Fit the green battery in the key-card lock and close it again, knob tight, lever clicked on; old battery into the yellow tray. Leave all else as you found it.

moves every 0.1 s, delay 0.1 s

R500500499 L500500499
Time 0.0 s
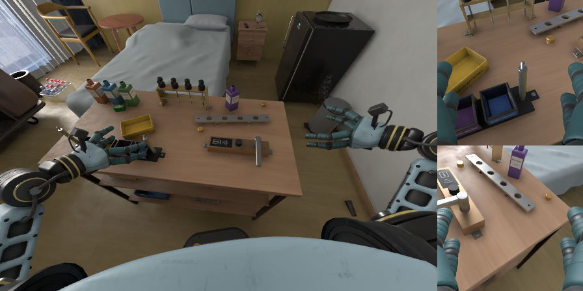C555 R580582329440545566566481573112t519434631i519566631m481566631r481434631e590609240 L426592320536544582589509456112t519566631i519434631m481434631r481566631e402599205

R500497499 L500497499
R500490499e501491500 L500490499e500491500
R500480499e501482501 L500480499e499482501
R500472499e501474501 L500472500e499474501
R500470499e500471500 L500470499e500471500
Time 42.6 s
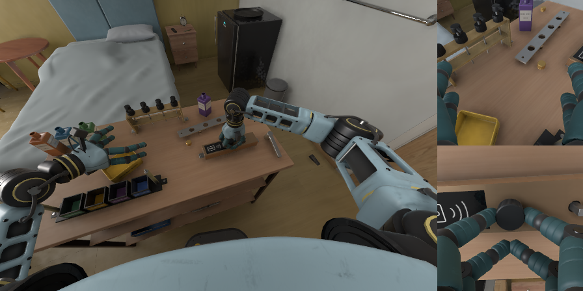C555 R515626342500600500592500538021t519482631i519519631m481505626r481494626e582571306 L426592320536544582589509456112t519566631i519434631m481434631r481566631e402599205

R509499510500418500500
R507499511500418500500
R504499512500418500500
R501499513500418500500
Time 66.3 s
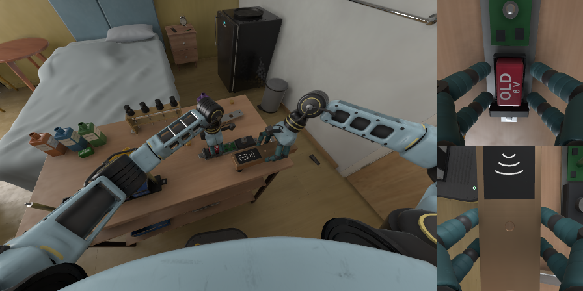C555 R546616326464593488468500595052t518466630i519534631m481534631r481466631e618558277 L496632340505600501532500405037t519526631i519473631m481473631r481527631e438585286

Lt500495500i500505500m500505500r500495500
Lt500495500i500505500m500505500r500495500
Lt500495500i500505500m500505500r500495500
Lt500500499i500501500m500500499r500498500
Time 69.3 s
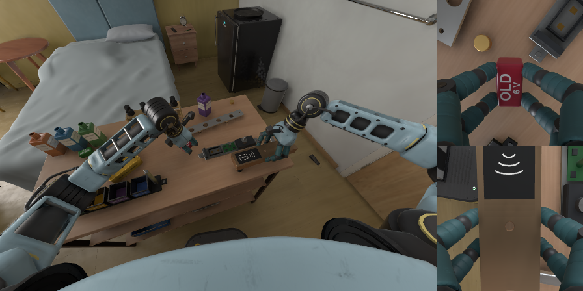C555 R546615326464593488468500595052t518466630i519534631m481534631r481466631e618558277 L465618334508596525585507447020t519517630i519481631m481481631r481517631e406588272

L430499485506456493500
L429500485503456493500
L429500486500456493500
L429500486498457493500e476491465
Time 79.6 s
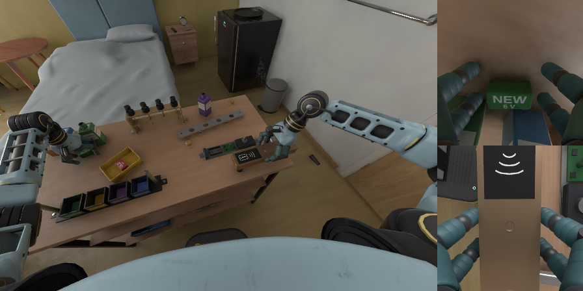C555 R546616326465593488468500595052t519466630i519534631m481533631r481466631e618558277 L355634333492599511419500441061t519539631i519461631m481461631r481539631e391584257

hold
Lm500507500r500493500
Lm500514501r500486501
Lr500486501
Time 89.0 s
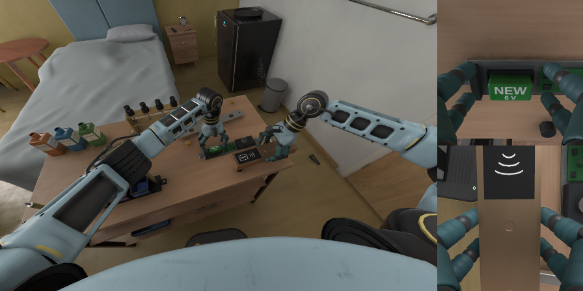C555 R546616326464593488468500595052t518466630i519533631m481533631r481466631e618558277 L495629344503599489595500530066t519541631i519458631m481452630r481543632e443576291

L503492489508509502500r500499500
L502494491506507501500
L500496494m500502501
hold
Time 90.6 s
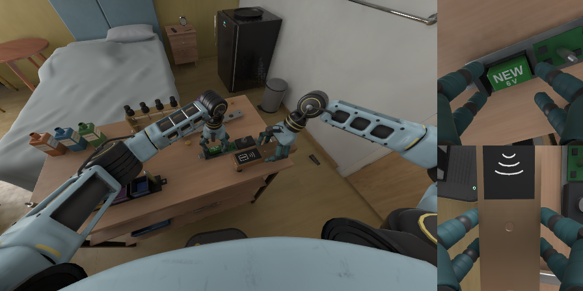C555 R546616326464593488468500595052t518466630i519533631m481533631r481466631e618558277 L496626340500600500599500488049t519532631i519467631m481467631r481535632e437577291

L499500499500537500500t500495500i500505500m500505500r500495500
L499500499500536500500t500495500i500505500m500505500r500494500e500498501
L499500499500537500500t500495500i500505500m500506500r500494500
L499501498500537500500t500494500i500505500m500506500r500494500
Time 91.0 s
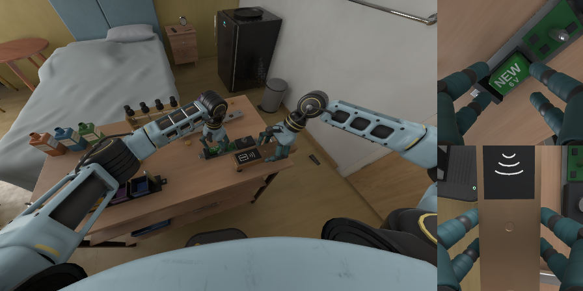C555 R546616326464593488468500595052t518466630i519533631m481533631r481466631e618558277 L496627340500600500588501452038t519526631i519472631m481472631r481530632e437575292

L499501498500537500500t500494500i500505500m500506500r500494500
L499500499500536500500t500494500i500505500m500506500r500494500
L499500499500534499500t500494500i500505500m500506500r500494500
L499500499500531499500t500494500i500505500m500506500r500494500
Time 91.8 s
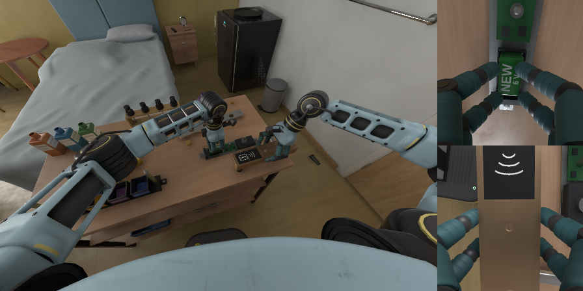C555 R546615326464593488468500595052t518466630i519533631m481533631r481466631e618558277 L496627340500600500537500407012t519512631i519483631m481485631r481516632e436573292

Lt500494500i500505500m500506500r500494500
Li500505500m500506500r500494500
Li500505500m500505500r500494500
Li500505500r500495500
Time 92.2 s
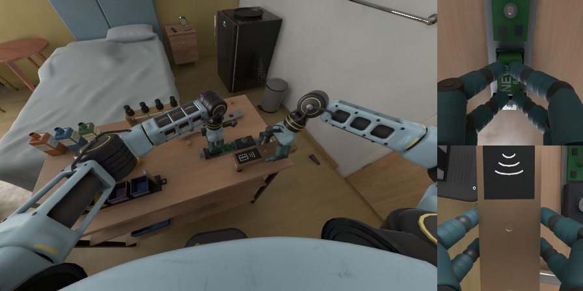C555 R546615326464593488468500595052t518466630i519533631m481533631r481466631e618558277 L496627340500600500532500405000t519505631i519489631m481492631r481509632e436572292

L500500499i500506499r500496499
L500503499t500497499i500504499m500505498r500495498
L500506499t500497498i500505498m500507497r500494497
L499508499i500503498m500506497
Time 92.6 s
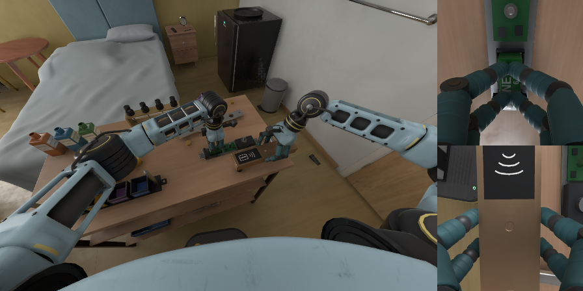C555 R546615326464593488468500595052t518466630i519533631m481533631r481466631e618558277 L496627340500600500532500405000t519505632i519492632m481493632r481507632e436572292

L499509499i500504498r500495498
L499512498t500488494i500518491m500520490r500481490
L499513499t500479487i500531480m500532478r500468478
L498513499t500476484i500536474m500537472r500463472
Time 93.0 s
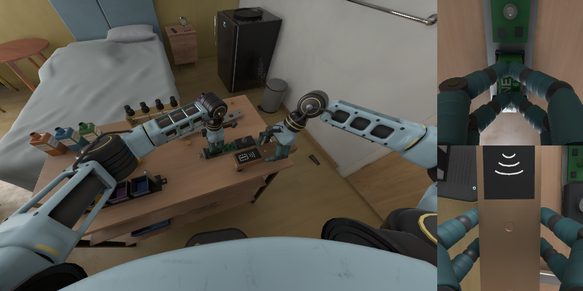C555 R546615326464593488468500595052t518466630i519533631m481533631r481466631e618558278 L496629341500600500532501405000t519504631i519492631m481494631r481506631e436573293

L498513499i500535474
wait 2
L498509499
L498506499
L498503499t500483489i500528481m500529480r500471480
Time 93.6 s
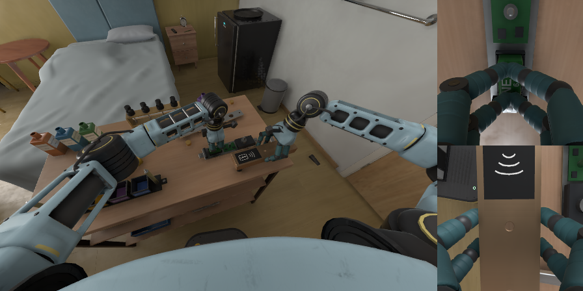C555 R546616327464593488468500595052t518466630i519533631m481533631r481466631e618558278 L496629342499600501532501405000t519502630i519493630m481496631r481505630e436573294

L498501499t500489493i500519489m500520488r500480488
L499500498t500496497i500509495m500511494r500489494
Lt500501500i500501499m500503498r500497498
L499500498i500501499m500502498r500497498
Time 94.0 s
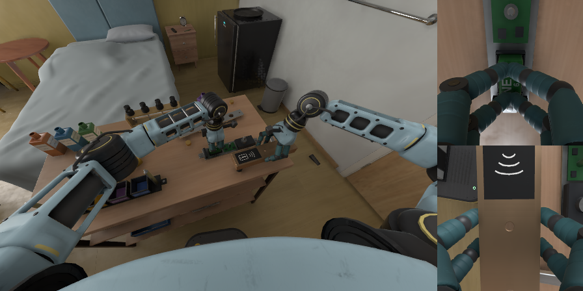C555 R546615326464593488468500595052t518466630i519533631m481533631r481466631e618558277 L496628341499600500532500405000t519504630i519493630m481495631r481505631e436573293

Li500501499r500497498
hold
Lt500495497i500508496m500510495r500490495
L498499499t500490495i500516492m500517491r500483491
L497493499t500498498i500507496m500508496r500492496
R498499499 L493486499502500500500t500514501i500491500m500490500r500510500
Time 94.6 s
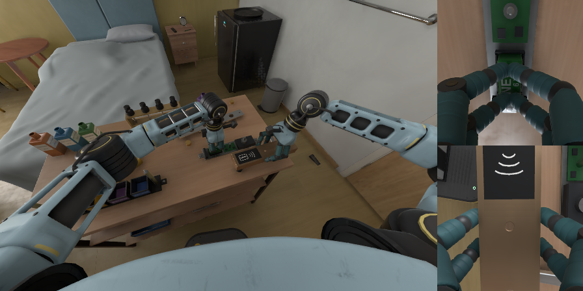C555 R546615326464593488468500595052t518466630i519533631m481533631r481466631e618558277 L496629340500600500532500405000t519504629i519492630m481494630r481506630e436573292

R493499503 L482478500506500499500t500524501i500480501m500478501r500522501
R486499508 L468472501511500498500t500522501i500479502m500478501r500522501e460498494
R475500516 L455468502516500497500t500513501r500516501
R464500522 L446465503519500497500
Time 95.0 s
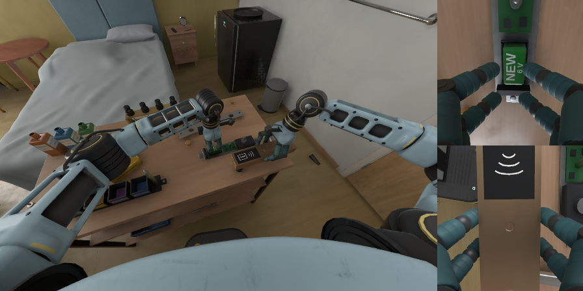C555 R544615327464593488468500595052t518466630i519533631m481533631r481466631e617558278 L492623341500600505532505405029t519524631i519478630m481479631r481521631e430571292

R454500529 L442463504520500497500
R447500533501500500500 L442462504520500497500i500499500m500499500r500501500
R444500536 L445464503519500497500
R444501536 L451468502517500497500
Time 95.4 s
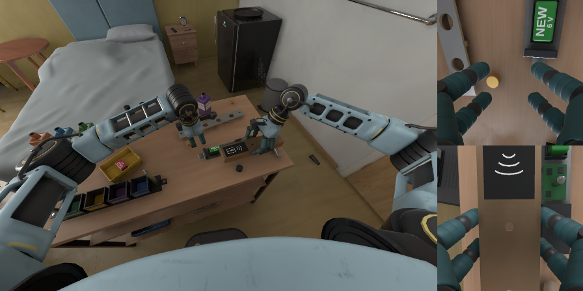C555 R533616335465593487468501595052t518466630i519533631m481533631r481466631e608563289 L476613343504597525533523408040t519528631i519472631m481472631r481528631e411570286

R452506530 L461475501514500498500
R463511523 L471481501510500499500
R477518513 L483488500506500499500
R489523507
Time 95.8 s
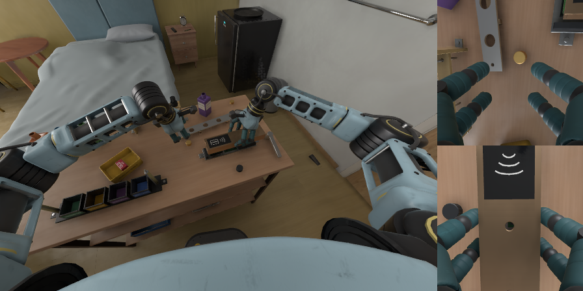C555 R518617345465593487468501595052t518466630i519533631m481533631r481466631e595567300 L463604344507591541533537413040t519528631i519472631m481472631r481528631e398567278

R496524502
R499521500
R500514499
hold
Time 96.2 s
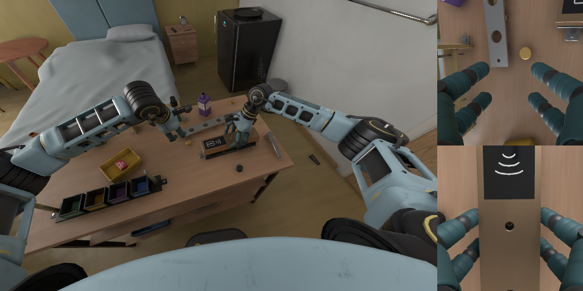C555 R515624347464593488468500595052t518466630i519533631m481533631r481466631e591569302 L461602344507590543534539414040t519528631i519472631m481472631r481528631e395566276

hold
hold
hold
hold
hold
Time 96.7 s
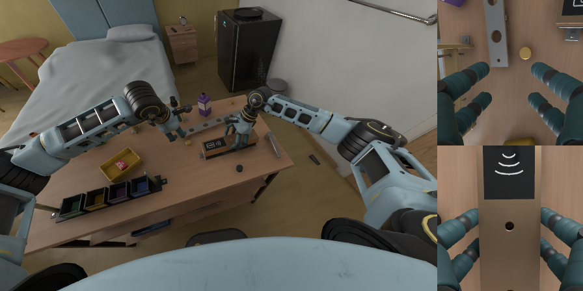C555 R515626347464593488468500595052t518466630i519533631m481533631r481466631e591570301 L461602344507590543534538414040t519528631i519472631m481472631r481528631e396566276

R501499499 L500500499
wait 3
R500503500
R500507500
R500510499499500500500
R500510499
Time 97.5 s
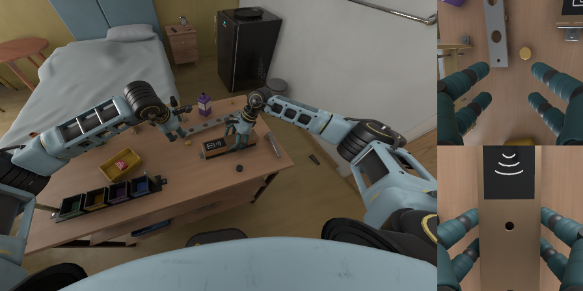C555 R515628347464593488468500595052t518466630i519533631m481533631r481466631e591570301 L461602344507590543534538414040t519528631i519472631m481472631r481528631e396566276

R500510499
R500510499
R500510499
R500509499
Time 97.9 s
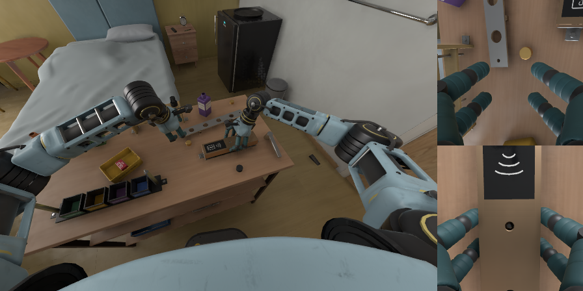C555 R515631347464593487468501595052t518466630i519533631m481533631r481466631e590572301 L461602344507590543534538414040t519528631i519472631m481472631r481528631e396566276

R500506499
R501503499
R501501499t501521496i499467489m499466488r499533490
hold
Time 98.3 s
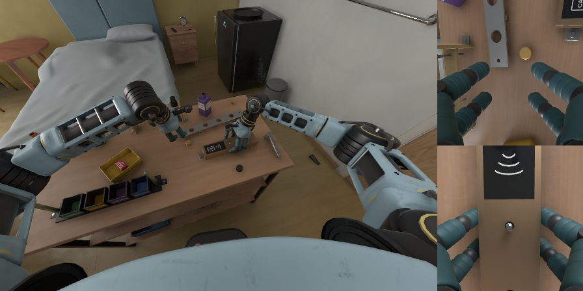C555 R515633347464593488468500595052t518466630i519533631m481533631r481466631e590573301 L461602344507590543534538414040t519528631i519472631m481472631r481528631e396566276

hold
Rt500516497i499475493m499474492r499525494
Rt500505500i500491499m500491499r500509499
Rt500499500i500501500m500501500r500499500
Rt500497500i500503500m500503500r500497500
Rt500495500i500505500m500505500r500495500
R500500499t500494500i500507500m500507500r500494500
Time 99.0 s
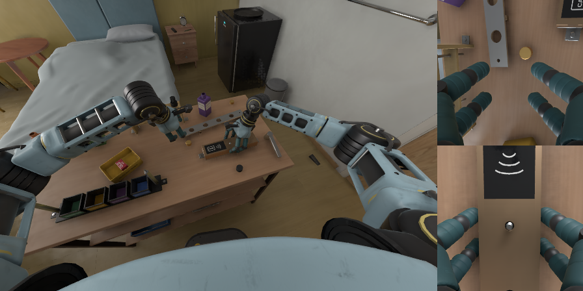C555 R515633347464593487468500595057t519463631i519536631m481536631r481463631e590573301 L461603344507590543534538414040t519528631i519472631m481472631r481528631e396566276

hold
Rt500498500i500503500m500503500r500498500
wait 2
R500497499
R500491499
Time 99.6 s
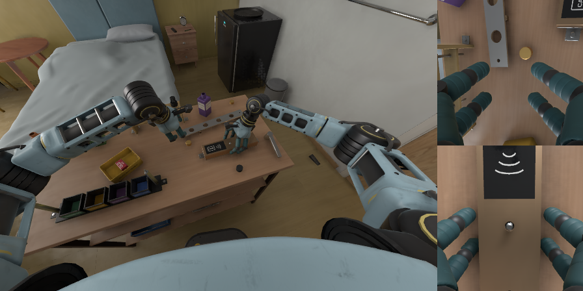C555 R515633347464593487468501595067t519458631i519542631m481541631r481458631e590573301 L461602344507590543534538414040t519528631i519472631m481472631r481528631e396566276

R500482499
R500471499501500499500
R500464496502498496500
R506467482504496491500
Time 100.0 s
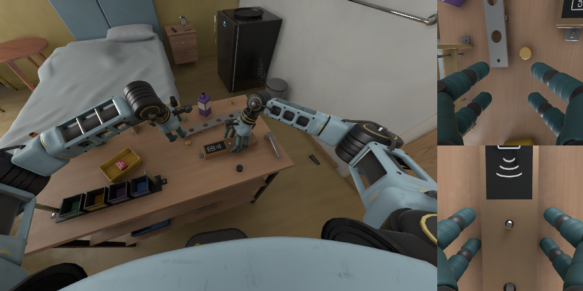C555 R515629347465593488468500595067t519458631i519542631m481541631r481458631e591571301 L461602344507590543534538414040t519528631i519472631m481472631r481528631e396566276

R513475465506493486500
R520485449507492483500
R524493439508491482500
R523502441508491482500
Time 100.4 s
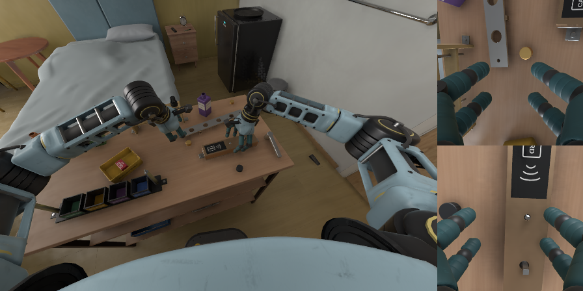C555 R518621339476597491463499593067t519458631i519542631m481541631r481458631e595566300 L461603344507590543534538414040t519528631i519472631m481472631r481528631e396566276

R520510449507492483500
R514516464505493486500
R508518478503495489500
R504514489502497493500
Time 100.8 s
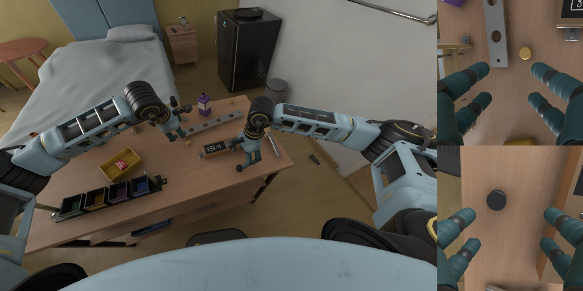C555 R525622324494600499455498589067t519458631i519542631m481541631r481458631e600565297 L461602344507590543534538414040t519528631i519472631m481472631r481528631e395567277

hold
hold
hold
hold
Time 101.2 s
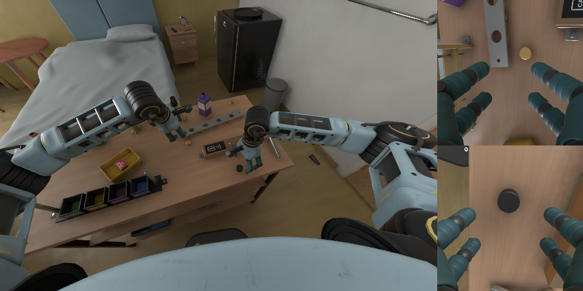C555 R526626321500600500453500588067t519458631i519542631m481541631r481458631e599566297 L461602344507590543534538414040t519528631i519472631m481472631r481528631e396566276

hold
R500506499
R500513499
R500519499
R500522499
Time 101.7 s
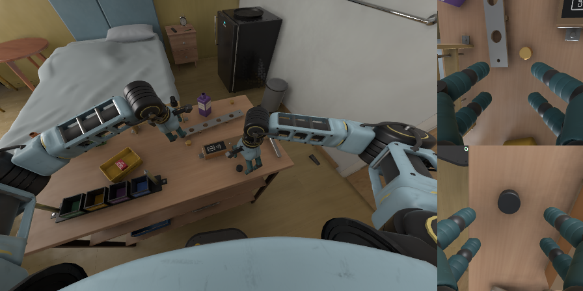C555 R526627321500600500452500588067t519458631i519542631m481541631r481458631e599567297 L461602344507590543534538414040t519528631i519472631m481472631r481528631e396566276

R500521499
R500519499
R500514499
hold
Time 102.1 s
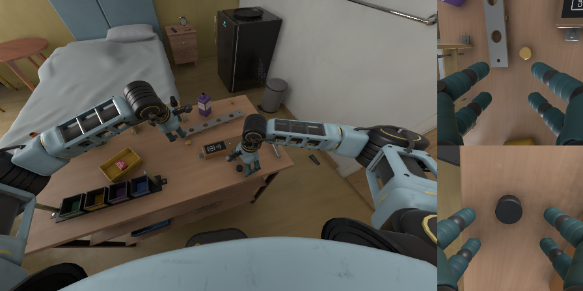C555 R526634321500600500453500588067t519458631i519542631m481541631r481458631e598569297 L461602344507590543534538414040t519528631i519472631m481472631r481528631e396566276

hold
R500500499
hold
hold
Rt500512500i500488500m500487500r500512500
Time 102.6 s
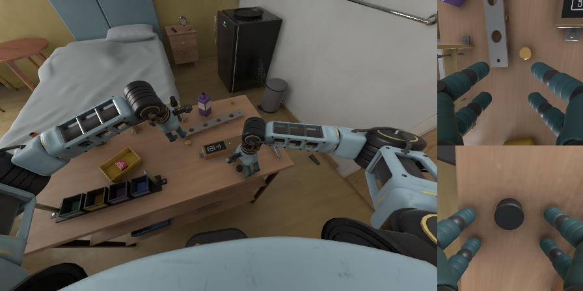C555 R526636321500600500452500588067t519458631i519542631m481541631r481458631e598570297 L461602344507590543534538414040t519528631i519472631m481472631r481528631e396566276

Rt500513500
Rt500512500i500488500m500488500r500512500
Rt500512500i500488500m500488500r500512500
Rt500512500i500488500m500488500r500512500
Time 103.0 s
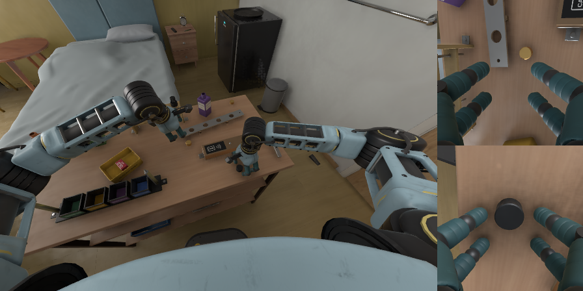C555 R526636321500600500452500588043t519471631i519530631m481529631r481470631e598570297 L461602344507590543534538414040t519528631i519472631m481472631r481528631e396566276

Rt500512500i500488500m500488500r500512500
Rt500502499i500496499m500497499r500504499
Rt500506497i500489496m500489496r500511496
Rt500512495i500479492m500482493r500519492
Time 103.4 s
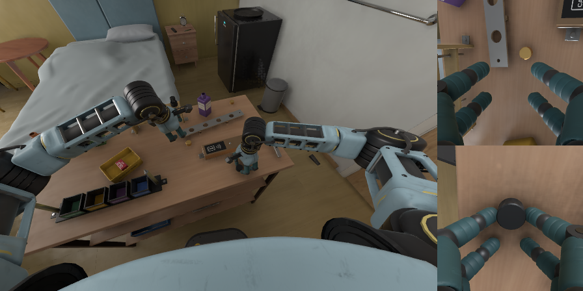C555 R526636321500600500452500588025t519480631i519521631m481519631r481481631e598570297 L461602344507590543534538414040t519528631i519472631m481472631r481528631e396566276

Rt500516494i500475490m500478490r500523490
R500495499r500516492
R500488499t500517494i500475490m500489495r500510495
R500481499
